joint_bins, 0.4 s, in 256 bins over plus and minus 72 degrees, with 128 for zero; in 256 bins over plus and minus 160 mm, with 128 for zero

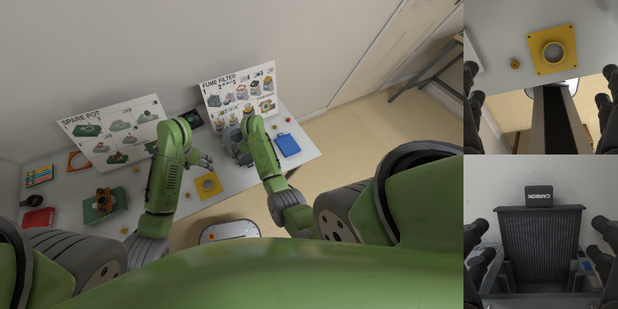R joints -7 -13 42 68 139 120 41, 462 -151 69, 0 0 -100, -26 97 0, 109, tips 18 -63 147, 18 62 147, -18 62 147, -18 -62 147. L joints -18 -47 86 71 124 142 -127, 376 99 207, 0 0 -100, 0 -100 0, 126, tips 18 74 147, 18 -74 147, -18 -74 147, -18 74 147. Torso joints 804. Base. Camera 94 -10 850, 44 -7 -89, -17 -99 0

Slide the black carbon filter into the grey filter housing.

132 102 128 157 138 113 133 168 128 138 128 128 117 128 128 117 128 128 136 128 128 128 128 128 128 128 128 255 128 128 128 128 128 128 128 128 128 128 128 128 128 128 128 128
